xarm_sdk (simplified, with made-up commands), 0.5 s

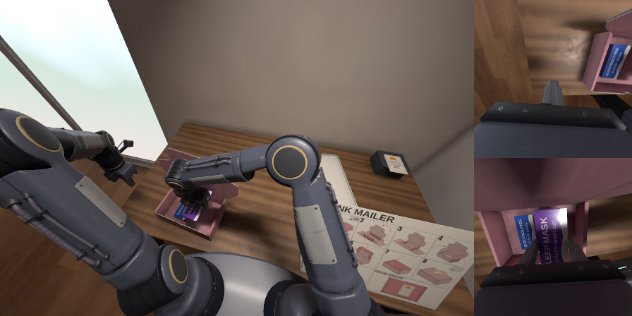R 318 224 121, 10 -2 -99, -17 -98 0, 57. L 336 510 147, 0 0 -100, -18 -98 0, 0. Base. Head 11 49. Camera 49 18 741, 64 13 -76, 20 -98 0
right.set_servo_cartesian([318.1, 223.7, 120.9, 179.8, -5.9, -10.1])
right.set_gripper_position(438)
left.set_servo_cartesian([335.7, 509.6, 147.3, -180.0, 0.1, -10.2])
left.set_gripper_position(0)
base.move(0.0, 0.0, 0.0)
head.move(11.3, 49.1)

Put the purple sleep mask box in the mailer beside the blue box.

right.set_servo_cartesian([321.6, 222.1, 42.0, 179.9, -5.9, -9.6])
right.set_gripper_position(421)
left.set_servo_cartesian([335.7, 509.9, 147.1, -180.0, 0.1, -10.2])
left.set_gripper_position(24)
base.move(0.0, 0.2, 0.0)
head.move(11.1, 49.1)
